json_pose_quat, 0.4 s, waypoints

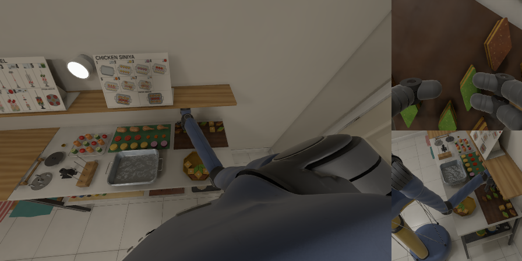R 777 -311 43, -1 1 -100, 100 -1 -1, 38, tips 0 -31 159, 15 29 160, -15 29 160. Base. Head -29 52. Camera 123 -41 948, 54 -30 -79, -48 -88 0
{"arm": {"position": [0.777, -0.311, 0.043], "rotation": [0.006, -0.709, -0.705, 0.000], "gripper": 0.038, "thumb": [0.000, -0.031, 0.159], "index": [0.015, 0.029, 0.160], "middle": [-0.015, 0.029, 0.160]}, "base": [0.000, 0.000, 0.000], "head": [-0.500, 0.900]}

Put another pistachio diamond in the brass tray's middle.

{"arm": {"position": [0.800, -0.322, 0.044], "rotation": [0.000, -0.724, -0.690, -0.003], "thumb": [0.000, -0.031, 0.158], "index": [0.015, 0.030, 0.160]}, "head": [-0.498, 0.900]}
